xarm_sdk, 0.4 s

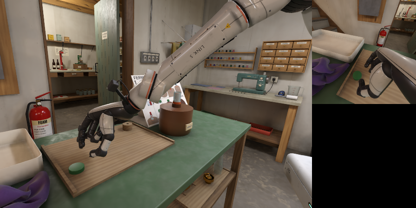R 782 186 62, 17 47 -87, 94 -33 1, 32, tips 22 29 159, 22 103 161, 9 62 105, -14 57 94, -30 55 84. Camera 418 526 341, 36 -90 -25, -92 -38 5
arm.set_servo_cartesian([782.2, 185.8, 61.7, 179.6, -30.1, 70.8])
arm.set_gripper_position(198)
arm.move_thumb(22.0, 29.5, 159.1)
arm.move_index(22.3, 103.3, 160.6)
arm.move_middle(8.9, 61.8, 105.2)
arm.move_ring(-13.9, 56.8, 93.5)
arm.move_little(-30.4, 54.9, 84.3)

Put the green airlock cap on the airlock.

arm.set_servo_cartesian([798.1, 215.3, 31.0, 180.0, -30.4, 75.7])
arm.set_gripper_position(197)
arm.move_thumb(22.1, 29.5, 159.1)
arm.move_index(21.8, 103.4, 160.6)
arm.move_middle(8.9, 62.3, 105.1)
arm.move_ring(-13.9, 56.8, 93.6)
arm.move_little(-29.9, 55.2, 83.9)
